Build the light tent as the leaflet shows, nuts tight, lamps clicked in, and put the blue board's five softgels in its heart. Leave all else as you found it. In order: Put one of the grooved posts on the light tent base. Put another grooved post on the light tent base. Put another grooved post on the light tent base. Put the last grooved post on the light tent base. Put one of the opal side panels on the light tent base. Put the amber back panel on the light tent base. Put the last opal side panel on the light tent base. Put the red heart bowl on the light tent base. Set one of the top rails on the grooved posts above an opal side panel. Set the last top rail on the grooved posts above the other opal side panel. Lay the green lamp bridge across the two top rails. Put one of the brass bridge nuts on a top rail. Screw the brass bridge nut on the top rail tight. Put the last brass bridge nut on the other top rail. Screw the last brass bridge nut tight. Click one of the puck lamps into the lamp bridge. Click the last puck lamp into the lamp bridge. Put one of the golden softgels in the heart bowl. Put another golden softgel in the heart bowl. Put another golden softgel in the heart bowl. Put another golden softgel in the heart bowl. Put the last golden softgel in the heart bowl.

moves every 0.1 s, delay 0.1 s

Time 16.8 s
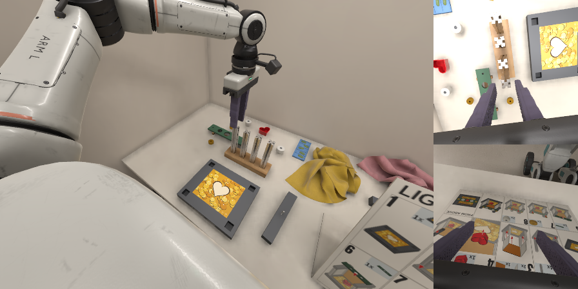C545 R613572230500600500419500559128e607509155 L515580353500600500441500419038e445503327 E536545

hold
hold
hold
L500511500
L500522500500501500500
L499527500e498518508
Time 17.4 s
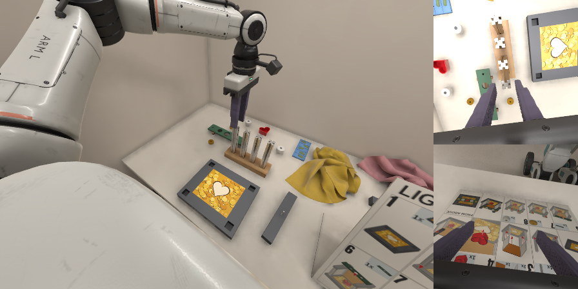C545 R613572230500600500419500559128e607509155 L515583352500600500441500419038e445505328 E536545

L499526500
L499522500
L500516500
L501508500
hold
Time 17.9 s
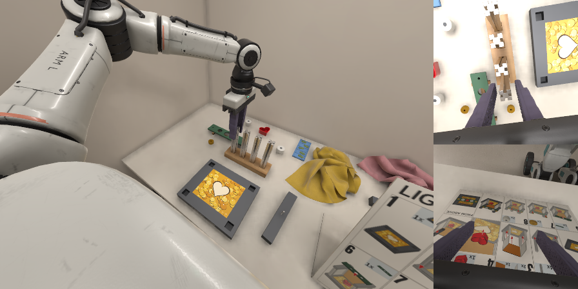C545 R613572230500600500419500559128e607509155 L515595352500600500441500419038e445511331 E536545

hold
L500500500500500500462
hold
hold
hold
hold
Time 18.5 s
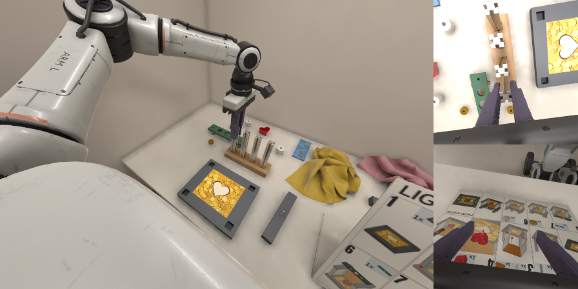C545 R613572230500600500419500559128e607509155 L515595352500600500441500419019e445511331 E536545

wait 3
L500490500
L499480499
L493476495
L486479489
L476486481
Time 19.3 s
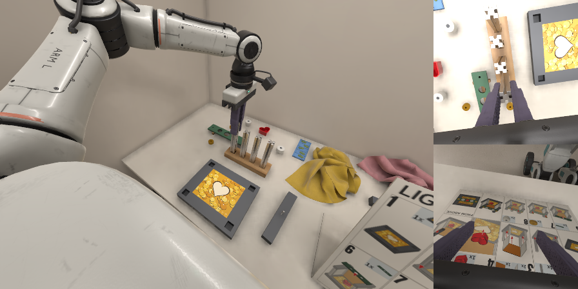C545 R613572230500600500419500559128e607509155 L513587351500600500441500419019e440508329 E536545

L467493475e463494493
L463499472e460498492
L464503473e463503492
L472509479
L482512485
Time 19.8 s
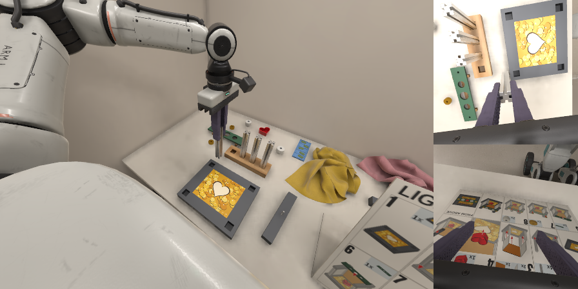C545 R613573230500600500419500559128e607509155 L496586337501600501441501420019e421508325 E536545

L491508492e491508500
Le497506501
hold
hold
hold
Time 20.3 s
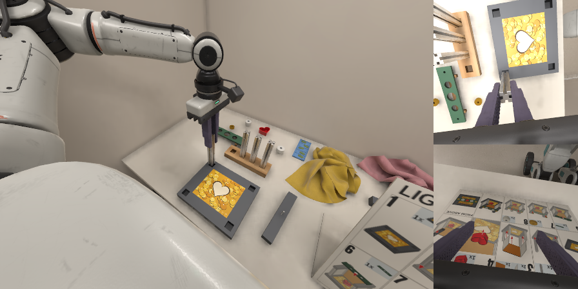C545 R613572230500600500419500559128e607509155 L492588334500600500441500419019e418511325 E536545

hold
L500500501
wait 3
L500505500
L499509501
L499509501
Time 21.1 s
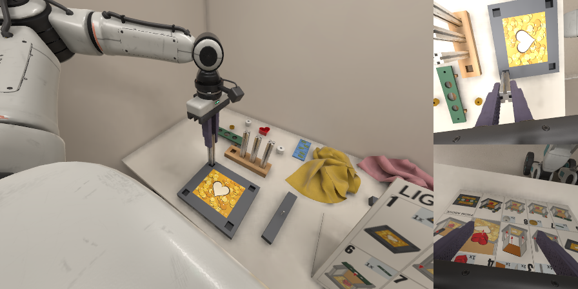C545 R613572230500600500419500559128e607509155 L492590335500600500441500419019e418511326 E536545

L500508500
L500513499
L500518500
L499519500
hold
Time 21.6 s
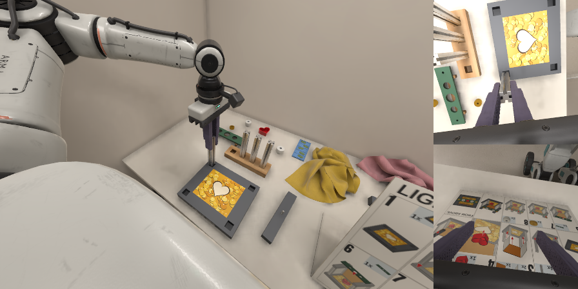C545 R613573230500600500419500559128e607509156 L493592335500600501441500419019e419512327 E536545

hold
hold
L497508502
L497501502
L497495501
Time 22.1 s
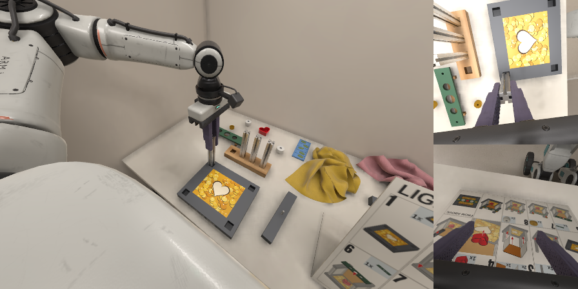C545 R613572230500600500419500559128e607509155 L492591335500600500441500419019e418512326 E536545

L499489500
L500490500
L501496500
hold
hold
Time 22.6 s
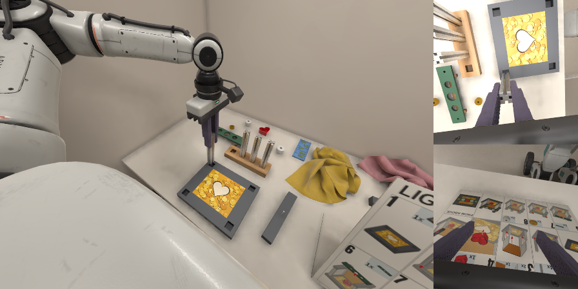C545 R613572230500600500419500559128e607508155 L492588335500600500441500419019e418511326 E536545

L501504499499500499500
L502508498498500498500
L501509499499500498500
L500509499e499500500
L500511499
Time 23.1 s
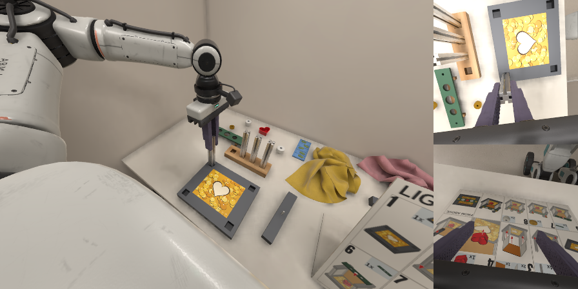C545 R613572230500600500419500559128e607509155 L493592334502600498441500419019e418513326 E536545

L500511500
L500508500
hold
hold
L500500500500500500514
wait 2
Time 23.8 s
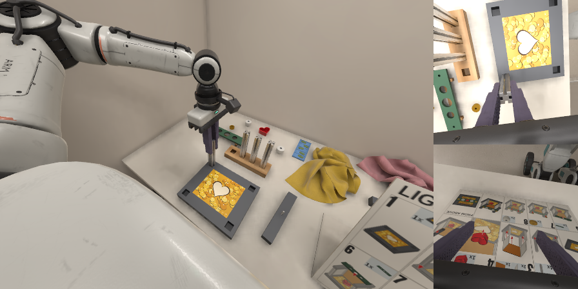C545 R613572230500600500419500559128e607509155 L493596334502600499441500419019e418514326 E536545

hold
hold
hold
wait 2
L500489500
L500478500
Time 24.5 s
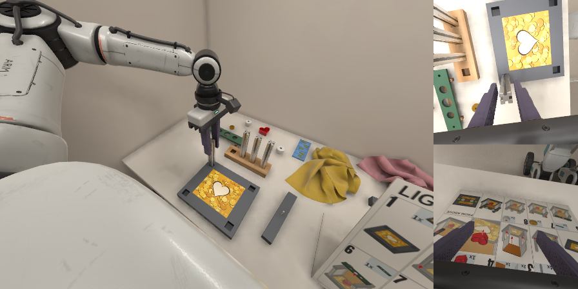C545 R613572230500600500419500559128e607509155 L492594334502600499441500419033e418513326 E536545

L501473500
L502473501500500500504
L511473504
L521476508e523483501
L534484512500500501500
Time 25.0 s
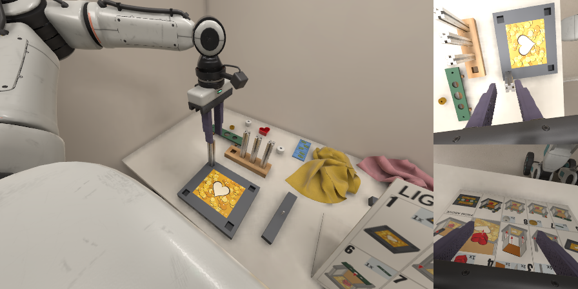C545 R613572230500600500419500559128e607509155 L498579336502600499441500420037e422507325 E536545

L544493516
L548500517501500501500
L546503517
L536508514501500501500
L525511510
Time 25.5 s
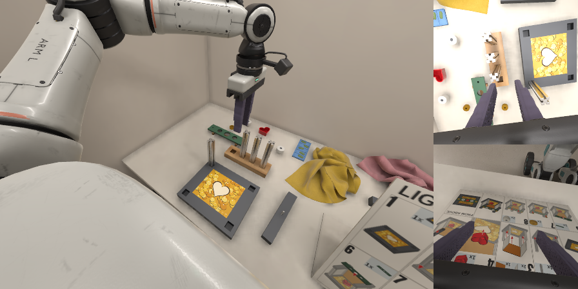C545 R613572230500600500419500559128e607509155 L521579345499600499441499419037e448505328 E536545

L513508505
L504503502
L500501500501500499500
Le499496498
hold
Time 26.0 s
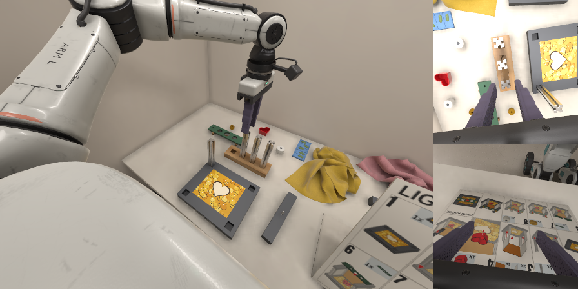C545 R613572230500600500419500559128e607509155 L524581346500600500441500419037e452506328 E536545

hold
hold
hold
L500510501
L500521501
L499527500
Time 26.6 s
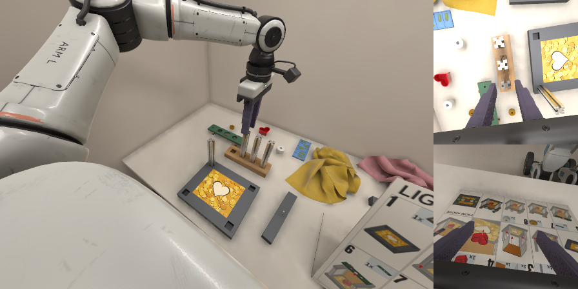C545 R613572230500600500419500559128e607509155 L524585346500600500441500419037e452507329 E536545

L500526500
L500520500
L500515500
L500508500
hold
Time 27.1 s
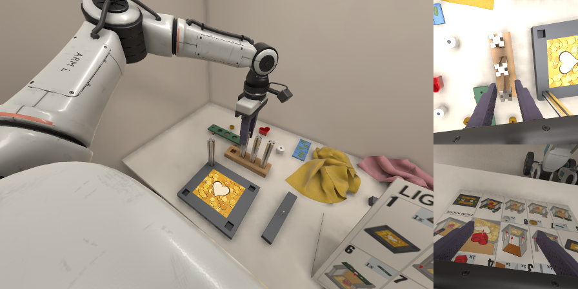C545 R613572230500600500419500559128e607509155 L524595346500600500441500419037e452512331 E536545

hold
L500499500500500500462
hold
hold
hold
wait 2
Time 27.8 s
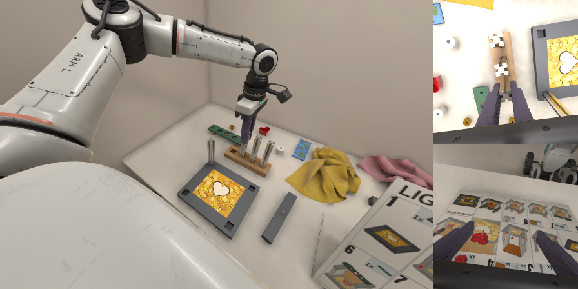C545 R613572230500600500419500559128e607509155 L524595346500600500441500419019e452512331 E536545

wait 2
L500490500
L499479500
L494474495500505500500e491486495
L486475489500511500500
L475483481500520500500
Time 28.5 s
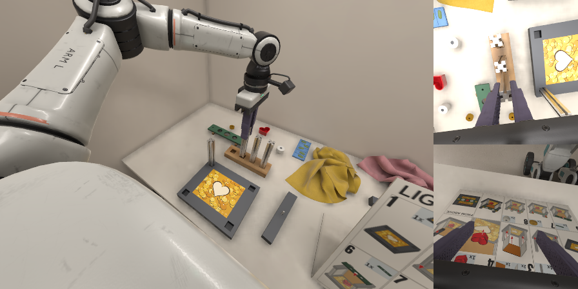C545 R613572230500600500419500559128e607509155 L522586344500600500436500423019e448507329 E536545

L468492473500529500500
L476498470500534501500
L492499470499536501500e493499499
L514501471499536501500
L531500473499535501500
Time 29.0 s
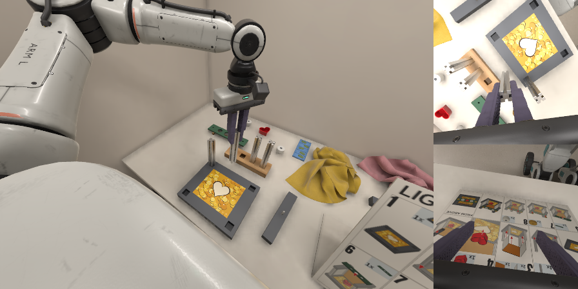C545 R613572230500600500419500559128e607509155 L513583330500600500404500471019e440506329 E536545

L534501474500535501500
L529501473500536500500
L518501472500536499500e520499498
L509503472499534499500
L504509478499527499500
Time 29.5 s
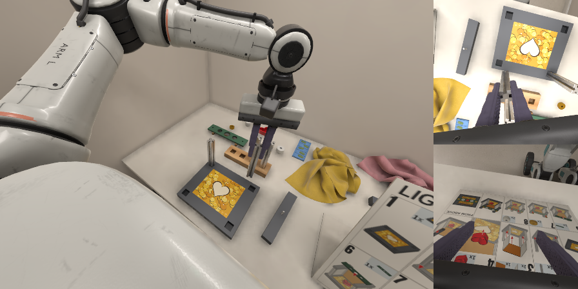C545 R613572230500600500419500559128e607509155 L527584314500600501408499539019e454507328 E536545

L502515485500518500500
L501511492500509500500
hold
hold
hold
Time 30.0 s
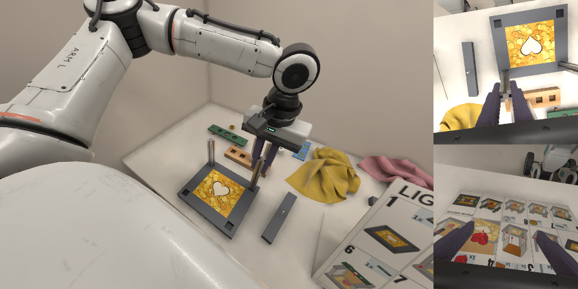C545 R613572230500600500419500559128e607509155 L528588309500600500419500559019e456509329 E536545

L500504500
L500508499
L500509499
L500508499500501500500
L500510500
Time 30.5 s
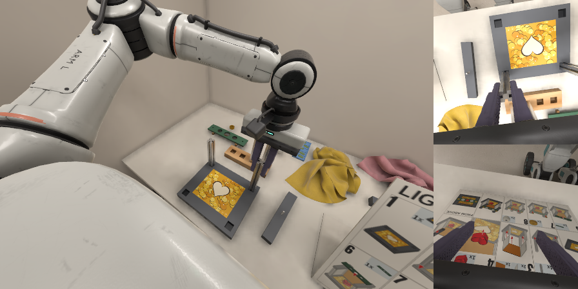C545 R613572230500600500419500559128e607509155 L528591309500600500419500559019e457511330 E536545

L500512500
L500508500
L500502500
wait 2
L500502500500500500515
hold
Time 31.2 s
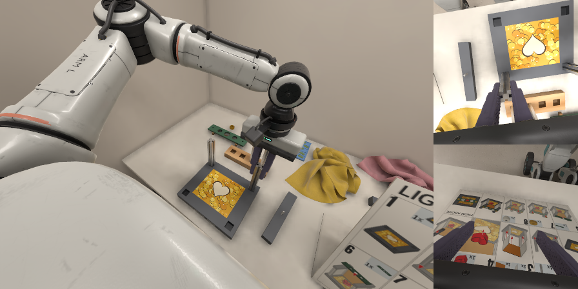C545 R613572230500600500419500559128e607509155 L528595309500600500420500559019e457512330 E536545

hold
hold
hold
hold
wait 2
R502484501500501500500 L500487500e498491497
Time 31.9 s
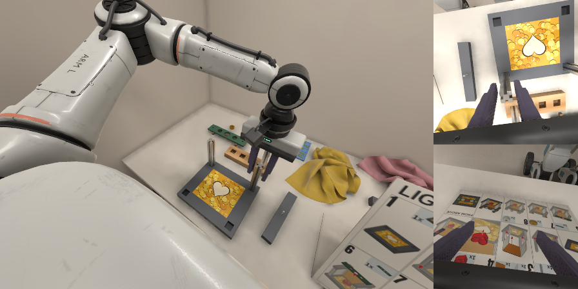C545 R613572230500600500419500559128e607509155 L528595309500600500420500559034e457512330 E536545

R504468503501502499500 L500475500
R511460508502505498500 L500471500
R519460514503509498500 L500473502500501500504
R527466520504513497500 L502475508502509498500
R534473524505516495500 L503478514505519495500
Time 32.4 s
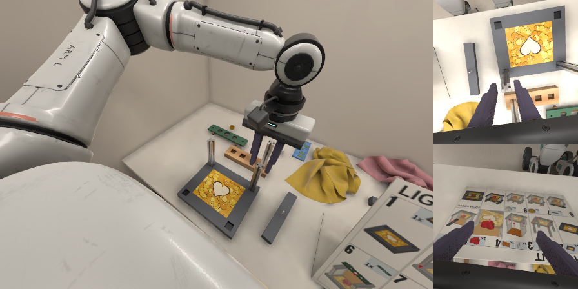C545 R619554235503600504426499567128e604498160 L528582309501600501421500562034e455506328 E536545

R538478527505518493500 L505486520507525493500e483498501
R540482528505518492500 L506493522507529491500
R541485528505519492500 L506498522506530490500
R540488526504518492500 L506500521505529490500
R532497521503515493500 L507499520504529489500
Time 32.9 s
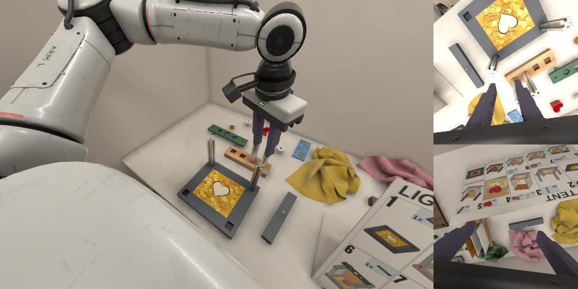C545 R640544249517598509453500588128e602489176 L531577320519598508462500592038e443511331 E536545

R523506515503510495500 L507499519503529489500
R512506507502505497500 L505499517501528489500e476519503
L505499516500527489500e480518502
R501500500 L505499515499526489500e486518502
L504500515498526490500
